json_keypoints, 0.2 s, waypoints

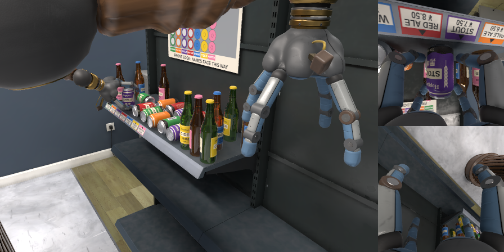R 504 -645 299, 0 0 -100, 0 100 0, 195, tips 0 -110 179, 109 0 179, 0 109 179, -109 0 179. L 647 455 72, 85 18 -50, -49 61 -62, 107, tips 0 63 179, 64 0 179, 0 -64 179, -64 0 179. Base. Camera 81 -921 502, 53 76 -38, 82 -57 1
{"right": {"points": [503.8, -645.0, 419.0, 503.6, -752.7, 298.9, 503.5, -537.3, 299.1], "thumb": [0.0, -109.6, 178.9], "index": [109.4, 0.0, 179.0], "middle": [0.0, 109.4, 179.0], "ring": [-109.4, 0.0, 179.0]}, "left": {"points": [544.6, 434.0, 131.8, 615.4, 494.5, 32.8, 677.9, 416.3, 111.8], "thumb": [0.0, 63.4, 178.6], "index": [64.4, -0.2, 178.7], "middle": [-0.1, -63.7, 179.0], "ring": [-63.7, 0.2, 178.9]}, "base": [0.0, 0.0, 0.000]}

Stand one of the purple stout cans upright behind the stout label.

{"right": {"points": [503.6, -645.0, 419.2, 503.5, -752.6, 299.1, 503.5, -537.2, 299.2]}, "left": {"points": [558.2, 435.7, 156.5, 607.7, 492.4, 43.3, 684.8, 417.0, 110.9], "thumb": [0.0, 63.2, 178.7], "index": [64.0, -0.3, 178.7], "middle": [0.6, -63.8, 179.1], "ring": [-63.0, 0.1, 179.2]}, "base": [-0.1, -0.3, 0.000]}
